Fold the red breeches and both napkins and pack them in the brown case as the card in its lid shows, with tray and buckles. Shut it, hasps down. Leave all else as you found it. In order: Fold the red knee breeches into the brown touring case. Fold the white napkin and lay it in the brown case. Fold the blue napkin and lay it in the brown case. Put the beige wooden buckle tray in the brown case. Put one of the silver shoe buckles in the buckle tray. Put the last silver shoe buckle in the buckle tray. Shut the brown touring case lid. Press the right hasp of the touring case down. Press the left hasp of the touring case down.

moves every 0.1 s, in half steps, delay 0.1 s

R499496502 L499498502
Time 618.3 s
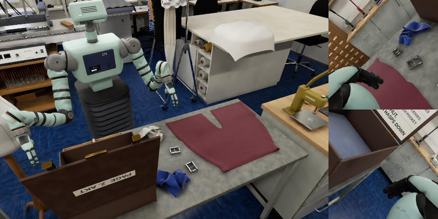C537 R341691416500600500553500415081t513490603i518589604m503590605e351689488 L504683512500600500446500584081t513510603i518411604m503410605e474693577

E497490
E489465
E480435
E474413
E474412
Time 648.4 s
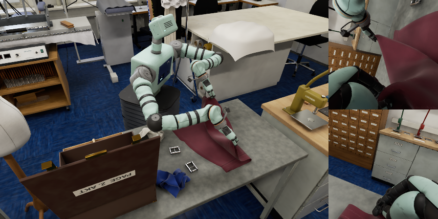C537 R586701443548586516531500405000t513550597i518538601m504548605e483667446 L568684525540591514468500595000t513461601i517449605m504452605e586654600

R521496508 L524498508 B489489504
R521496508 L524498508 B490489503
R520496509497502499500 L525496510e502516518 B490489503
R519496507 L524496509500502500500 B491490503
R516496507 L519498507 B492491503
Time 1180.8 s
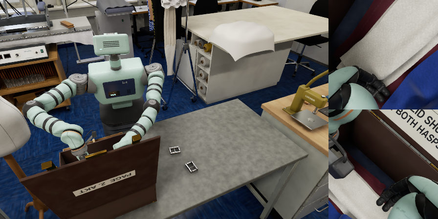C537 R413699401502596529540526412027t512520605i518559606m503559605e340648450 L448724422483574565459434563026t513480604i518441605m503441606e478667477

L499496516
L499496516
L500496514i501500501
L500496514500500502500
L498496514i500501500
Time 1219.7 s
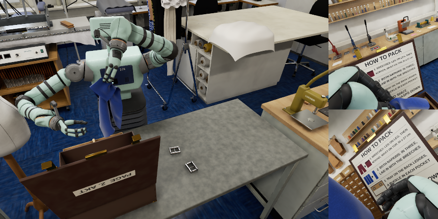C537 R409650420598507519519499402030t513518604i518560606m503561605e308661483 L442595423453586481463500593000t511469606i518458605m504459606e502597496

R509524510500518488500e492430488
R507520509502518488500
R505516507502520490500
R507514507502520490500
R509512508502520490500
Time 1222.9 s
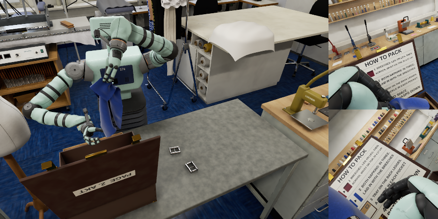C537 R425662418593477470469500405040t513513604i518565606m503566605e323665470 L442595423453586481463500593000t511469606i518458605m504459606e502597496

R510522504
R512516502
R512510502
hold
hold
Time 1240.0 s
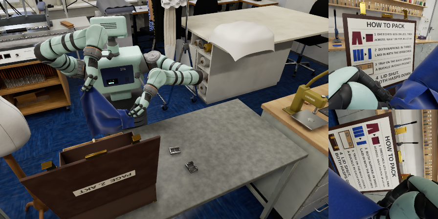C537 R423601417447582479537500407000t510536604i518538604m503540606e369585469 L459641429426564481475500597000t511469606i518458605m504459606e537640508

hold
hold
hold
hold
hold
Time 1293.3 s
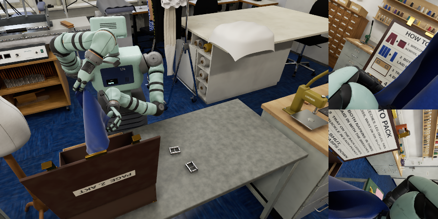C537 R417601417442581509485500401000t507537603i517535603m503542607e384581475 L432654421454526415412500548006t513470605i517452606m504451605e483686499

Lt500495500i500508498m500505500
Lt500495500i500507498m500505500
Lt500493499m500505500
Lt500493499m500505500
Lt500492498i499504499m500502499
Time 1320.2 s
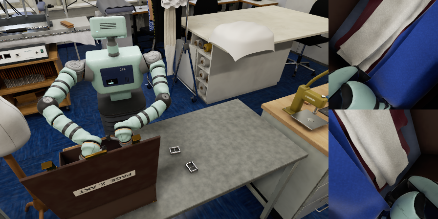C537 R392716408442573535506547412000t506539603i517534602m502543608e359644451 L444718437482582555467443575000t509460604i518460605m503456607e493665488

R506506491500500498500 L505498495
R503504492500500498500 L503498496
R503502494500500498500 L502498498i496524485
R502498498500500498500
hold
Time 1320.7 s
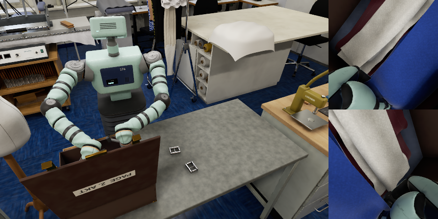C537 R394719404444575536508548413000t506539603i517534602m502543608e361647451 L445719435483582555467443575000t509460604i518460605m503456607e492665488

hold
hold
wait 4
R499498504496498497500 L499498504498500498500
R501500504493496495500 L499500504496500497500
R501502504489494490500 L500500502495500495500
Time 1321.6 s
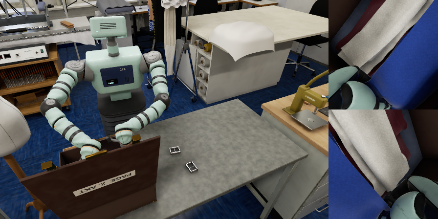C537 R394719404445576535509547412000t506539603i517534602m502543608e360647451 L445719435483582554466444575000t509460604i518460605m503456607e492665488

R499504506486492488500 L502502502491500492500
R497506506484490485500 L499502504489502492500
R499506504484490485500 L499502504489502492500
R499504504486492488500 L502502502491500494500
R499504504488494490500i497483488m502483490 L502502502493500495500t509465478
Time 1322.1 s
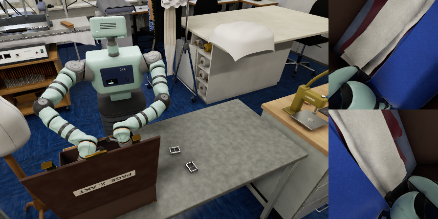C537 R394721404452585520521534408000t506539603i517533602m502543608e351647453 L444721435489587547464452580000t509460604i518460605m503456607e493666488

R502502502487494492500t510527485i498488492m502487492 L502500500491500494500t508472484i497518489m501512492
R502498498487494494500t508509496i500503500m501499498 L504500499488502496500t505492495i499504497m500502497
R502496498491496494500t506492501i501516503m500508499 L504500499490502496500t504510501i500490501m500493500
R502496498492496497500t506488501i501518503m500509499 L504498499494500497500t504514501i500488501m500493499
Rt508487502i500518503m500506497 L502496500496500499500t505516501i499487501m501494499
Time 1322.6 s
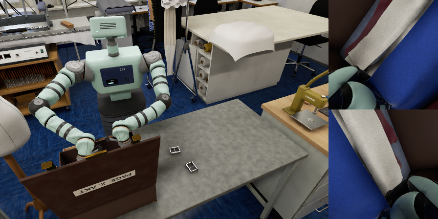C537 R394722403458590508528521406000t506538602i517538602m503547607e345648454 L445722434493592540463461584000t508460603i518459604m503453606e494667489

Rt505490501m500503498 Lm501497499
Rt501497500i500502500m500500499 Lt501503500i500498500m501499500
Rt499501500i500498500 Li500499500m500499500
Lt500492499i500504499m500502500
Lt501485495i500509497m500504498
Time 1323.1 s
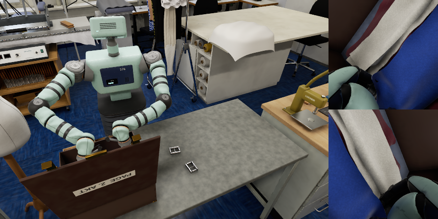C537 R394723403458591506529520406014t513526604i518553605m503552605e345648454 L445722434494592538462462585015t513475604i518447605m504447605e494667489

Ri500499500 Lt502480492i500513495m500506497
Lt499505502i500498502m500499501
Lt499510503i500495502
Lt499511503i500494502
Lt500505501i500498500
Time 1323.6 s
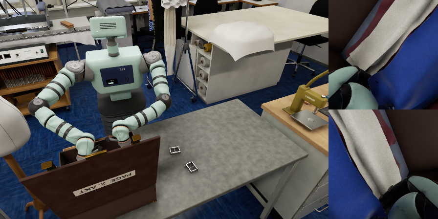C537 R394723403458591506529520406012t513527604i518552605m503552605e345648454 L445722434494592538463462585007t513469603i518450605m504449605e494667489

Lt500501500
Lt500499500
hold
Rt500498500i500502500m500502500 Lt500501500i500498500m500498500
R502496500496500497500 L502496500496500499500t500502500
R504494499492498497500t500497500i500503500m500503500 L502496498492500497500i500498500m500498500
R504496501492498497500t500497500 L504496499492500497500t500503500i500498500m500497500
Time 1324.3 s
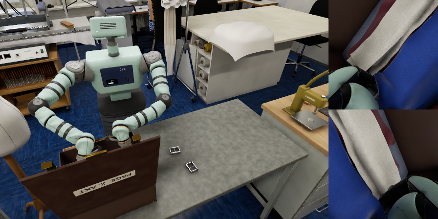C537 R395722403459591504530518406015t513526604i518553605m503553605e345648455 L445722433494593536462464585015t513474604i518447605m504447605e494667489

R502496500492498497500i500502500m500502500 L504496499492500499500i500498500
R502496500494498499500t500497500i500503500m500503500 L502498500492500497500t500503500i500497500m500497500
R502496500494498499500 L502498500494502497500
R502496500492496497500t500497500i500503500m500503500 L502496500494502497500t500504500i500496500m500497500
R502496500492496497500 L502496500492500497500t500502500i500498500m500498500
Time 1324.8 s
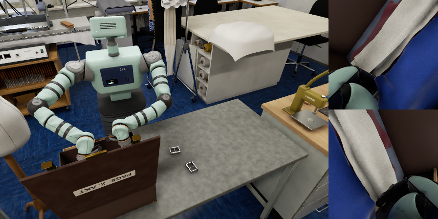C537 R395722402461592497532511406023t513522604i518557605m503557605e343648455 L446722432497595530462471588022t512478604i518443605m504443605e495667489

R502496500494498497500t500496500i500503500m500503500 L502496498492500499500t500504500i500496500m500496500
R502496500494498499500t500497500 L502496498492500499500t500502500i500498500m500498500
R502494500492498499500t500496500i500504500m500504500 L502496500494500497500t500504500i500496500m500496500
R502494500494498497500 L504498501496500497500t500502500i500498500m500498500
R502496500496498497500 L504498501496502499500t500505500i500496500m500496500
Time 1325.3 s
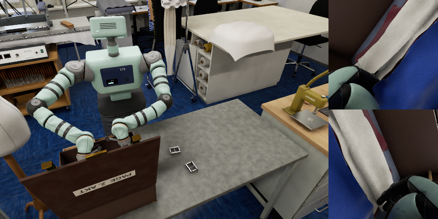C537 R396722401464593490535504406032t512517604i518561605m503562605e341649456 L446722431500597524461477589031t512482604i518438605m503438606e496667489

R502498502498498500500 L502496498496502499500t500502500i500499500m500499500
L502496498496500499500t500505500i500496500m500496500
L502496500496500499500t501502500i500498500m500498500
R502496502 L504496501496500497500t501505500i500496500m500496500
L504496499496500497500t500502500i500498500m500499500
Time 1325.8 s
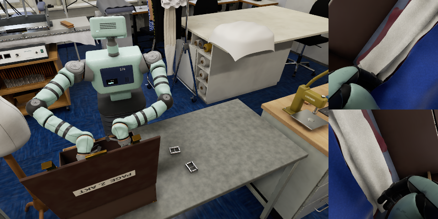C537 R396722401464593489536503407034t512516604i518563605m503563605e341649456 L447722430501598521462481590040t513487604i518435605m503434606e496667490

L502496498496500499500t500504500i500496500m500496500
L502496500496500499500t500501500i500498500m500498500
L502496500496500499500t500505500i500495500m500495500
L502496498496500499500t500502500i500499500m500499500
L502496498496500497500t500505500i500496500m500495500
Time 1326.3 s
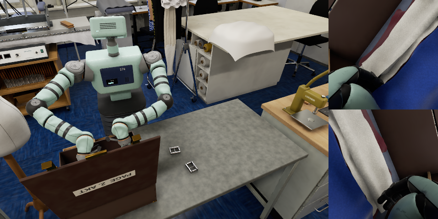C537 R396722401464593489536503407034t512516604i518563605m503563605e341649456 L447722429502598518462484591049t513491604i518429605m503430606e496667490

L502496500496500497500t500502500i500499500m500498500
L502496500496500499500t500505500i500495500m500495500
L502496498496502499500t500502500i500498500m500499500
L502496498496502499500t500505500i500495500m500496500
L504496501496500499500t500502500i500498500m500498500
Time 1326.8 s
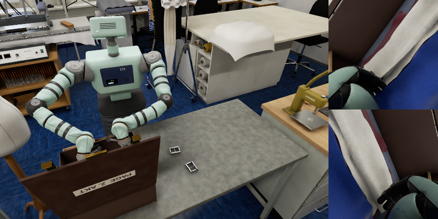C537 R396722401464593489536503407034t512516604i518563605m503563605e341649456 L447721428504599514462488592058t513496604i518426605m503426606e496667490

L504496501496500499500t500505500i500495500m500495500
L502496498496500497500t500503500
hold
L502498502498500500500
hold
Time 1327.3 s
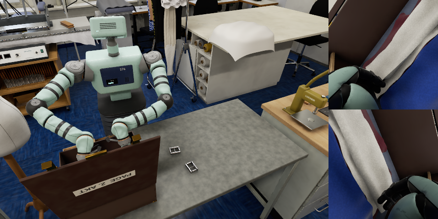C537 R396722401464593489536503407034t512516604i518563605m503563605e341649456 L448721427505599512462491592068t512501604i518420605m503421606e496667490

hold
R502490502 L501490504
R502482502 L501482504
R500472502 L500472502
R500464502e501476496 L500464502
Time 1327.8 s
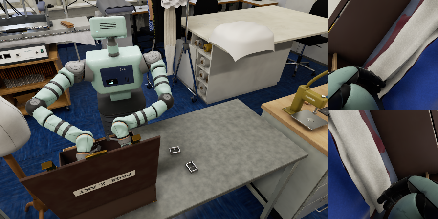C537 R396720401464593489536503407034t512516604i518563605m503563605e341649456 L448719427505599511462491592068t512501604i518420605m503420606e497667490

R502458502506502501500 L502458502506500503500
R502454502512504502500 L502456500509500508500e504472490
R500452500514504500500 L502454498511500510500
R500452498514506500500 L502452500513498508500
R500452500516506501500 L502452500513498508500
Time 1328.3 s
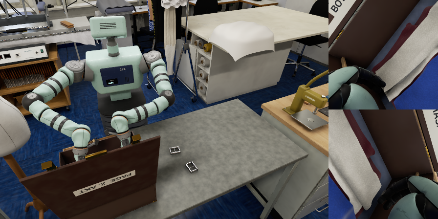C537 R396709400464593498533511406034t512516604i518563605m503563605e340641455 L448708427500598518463483591068t512501604i518420605m503420606e498661488

R498452500516504501500 L502454498512500510500
R498450498516504501500 L503454496512500510500
R496450497516506501500 L503454496513498508500
R496452497514506500500 L500452498513500508500
R496454497514504500500 L500454498512500510500
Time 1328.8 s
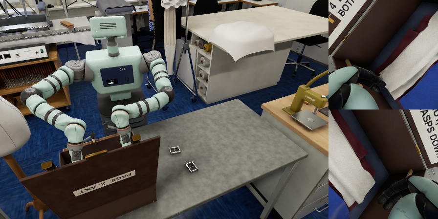C537 R395696400464592514529525408034t512516604i518563605m503563605e342634455 L448696426491595530464469588068t512501604i518420605m503420606e498653486

R494458499514504502500 L501460496511498508500
R496464499512504502500 L501466496509500506500
R498470500508502501500 L500472498507500505500
R498480500506502501500 L502480502505500505500
R500488502 L502488502
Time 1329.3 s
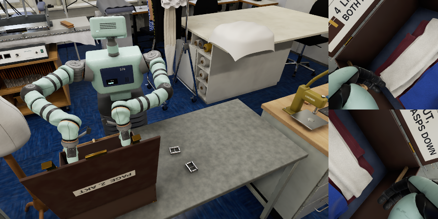C537 R393687399464590525526535410034t512516604i518563605m503563605e344629454 L447687425485591539466458584068t512501604i518420605m503420606e496647484

hold
R502494502500500500500
hold
hold
R500492510 L505492509498504500500t500497500i500503500m500502500
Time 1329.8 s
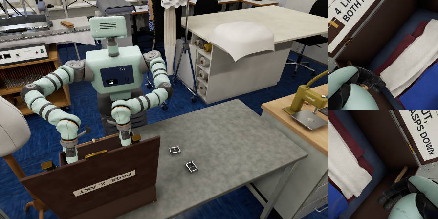C537 R393686399464589526525536410034t512516604i518563605m503563605e345628454 L447686425484591539467458584068t512501604i518420605m503420606e495647484

R499486520502500498500 L505486517496508497500t500492500i500508500m500508500
R499476530505500497500 L508480524492514497500t500488500i500512500m500511500
R498470538507502497500 L512474528490518496500t500488500i500512500m500512500
R500466549509502497500 L513470535488522496500t500497500i500502500m500501499
R499464555509502495500 L513470541488526496500t501484498i499510499m500505499
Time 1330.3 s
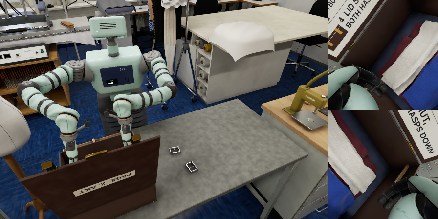C537 R393681406466589529525539411034t512516604i518563605m503563605e341625456 L449682430491593535476464590044t513489605i518433605m503432606e501646485

R498466559509502495500 L517474543489526494500t500498500i500503500m500504500
R498470559511502496500 L517478543489526494500t500498500i500503500
R498478560511502496500 L517482543489528494500t500492499i500506500m500503500
R498484560511500496500 L517488543489528494500t500501500i500499500m500501500
R498490562511500496500 L517492545488526496500e537524522
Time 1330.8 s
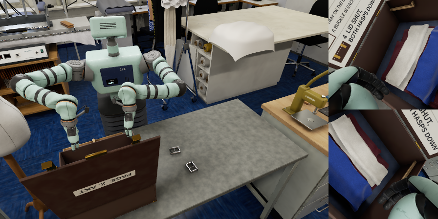C537 R392674422470588537526545415034t512516604i518563605m503563605e334619460 L454677441504597523499477597030t513480604i518440605m503436605e513646490

R498496562511502496500 L518494548488526498500
R499498565513502496500 L520498548490528498500i500499500
R499496567513502496500 L520498548490528498500
R499496569512502498500 L518500550490528500500
R498498571512500498500 L520500552490528500500
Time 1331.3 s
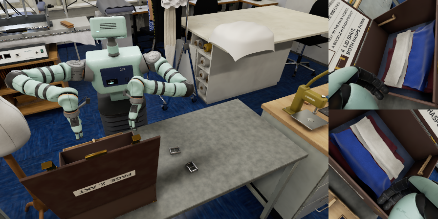C537 R391674440474585546528552419034t512516604i518563605m503563605e327617465 L459676453510599509524489596036t513484604i518436605m503436605e524652498

R498498571513500496500 L522502552490528498500
R498498571513502496500 L520504552490528498500e531536544
R499498565512502498500 L518506548490526498500
R498498559511500498500 L517506541492522499500
R499498544509500497500 L513504531496516499500
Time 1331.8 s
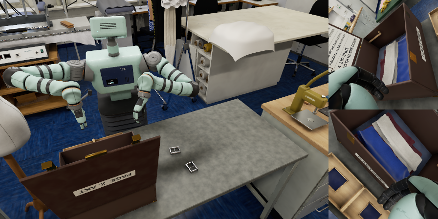C537 R391674458476581554529559425034t512516604i518563605m503563605e322615469 L464678466512599495549498587036t513485604i518436605m503436605e534661510

R499498530 L509502522496510499500
R499498516 L504502513
R501498506502500500500
hold
hold
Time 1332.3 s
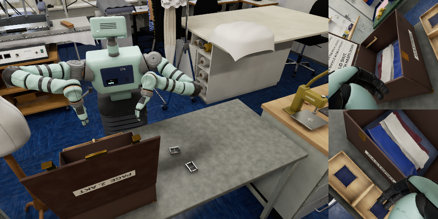C537 R391674464477579557529561427034t512516604i518563605m503563605e321614470 L466679469512599492554500584036t513485604i518436605m503436605e538664516

B500500499
R499496504 B500499493
B501498481
B502496467
B502495454
